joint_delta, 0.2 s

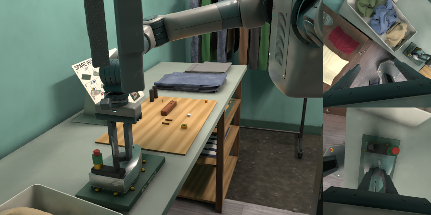R joints 80 13 -99 94 -101 80 8, 564 25 91, 0 0 -100, 96 -27 0, 35. L joints 135 75 -105 110 -69 112 -112, 442 480 471, 0 0 -100, 50 -86 0, 128. Torso joints 782. Base. Camera 337 871 565, 11 -93 -35, -99 -10 -4

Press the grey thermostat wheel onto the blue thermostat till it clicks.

R489498493489492491495487 L498497499495499499497500 T499 B500500500
